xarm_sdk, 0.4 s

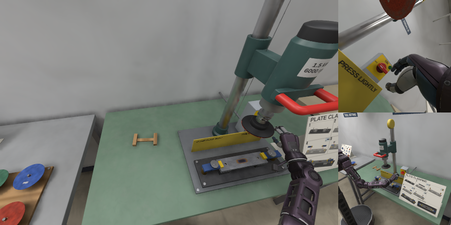R 482 -534 159, 85 -21 -49, 51 3 86, 30, tips 13 18 104, 20 61 105, 5 60 105, -8 34 55, -18 33 50. Base. Camera 133 -10 669, 72 -6 -69, -8 -100 0
arm.set_servo_cartesian([481.6, -533.5, 159.1, 119.8, 7.4, 80.6])
arm.set_gripper_position(319)
arm.move_thumb(12.8, 17.7, 104.2)
arm.move_index(19.9, 61.0, 105.0)
arm.move_middle(5.0, 60.1, 105.1)
arm.move_ring(-8.4, 34.1, 55.5)
arm.move_little(-18.2, 32.9, 49.7)
base.move(0.0, 0.0, 0.0)

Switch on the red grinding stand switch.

arm.set_servo_cartesian([534.0, -533.1, 161.7, 117.2, 8.4, 80.1])
arm.set_gripper_position(251)
arm.move_thumb(12.8, 19.3, 104.0)
arm.move_index(19.8, 58.9, 105.3)
arm.move_middle(5.0, 59.2, 104.7)
arm.move_ring(-8.3, 33.9, 56.0)
arm.move_little(-17.2, 32.9, 49.7)
base.move(0.2, -0.1, 0.0)
